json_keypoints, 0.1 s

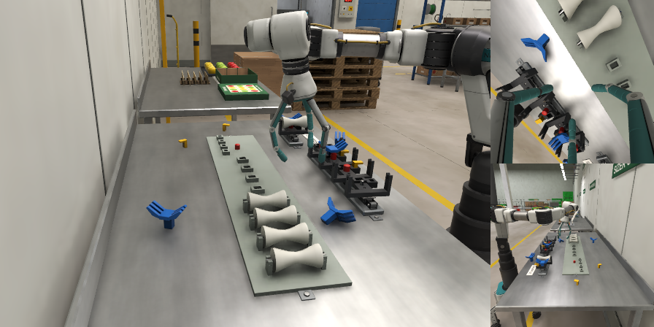R 540 -201 108, -19 3 -98, 7 -100 -5, 90, tips 0 -51 199, 45 26 199, -44 26 200. Base. Camera 1168 483 438, -51 -78 -37, -84 55 2
{"arm": {"points": [563.5, -204.6, 225.4, 536.2, -145.6, 110.4, 544.3, -255.6, 105.1], "thumb": [0.0, -51.5, 199.3], "index": [44.9, 26.2, 199.2], "middle": [-44.3, 25.9, 199.5]}, "base": [0.0, 0.0, 0.000]}

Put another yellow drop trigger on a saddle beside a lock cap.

{"arm": {"points": [544.2, -283.6, 223.4, 531.2, -225.5, 105.4, 516.3, -335.2, 105.0], "thumb": [0.0, -51.4, 199.9], "index": [45.0, 26.3, 199.2], "middle": [-44.0, 26.0, 199.5]}, "base": [-0.1, 0.2, 0.000]}
